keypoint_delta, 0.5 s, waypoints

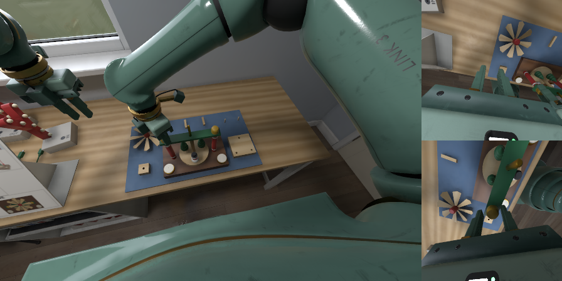R -153 381 245, 0 100 3, 68 2 -73, 38. L -377 309 279, 0 100 0, 98 0 21, 26. Base. Camera 569, 0 85 52, 100 0 0

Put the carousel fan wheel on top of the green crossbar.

R523451503500499499502500502 L544569543517501504481501496 B500500500
